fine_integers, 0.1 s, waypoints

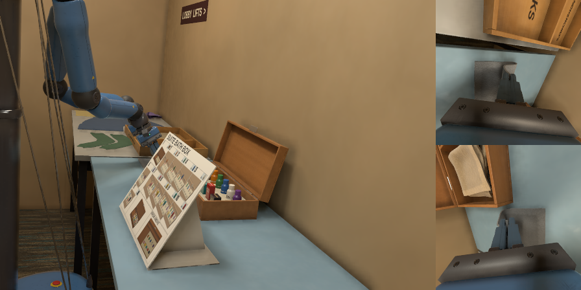R 486 66 899, 55 -13 -83, -84 -6 -54, 7. L 478 279 903, 55 -1 -84, 84 -1 55, 3. Base. Camera 65 -1679 1344, 36 91 -20, 93 -34 11
48588,6590,89927,-19631,19154,-7198,674,47847,27946,90284,19017,18769,5520,292,0,0,0

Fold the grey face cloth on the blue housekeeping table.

46975,6582,87874,-19502,18900,-7403,419,46211,27953,87941,18841,18586,5757,340,42,67,4
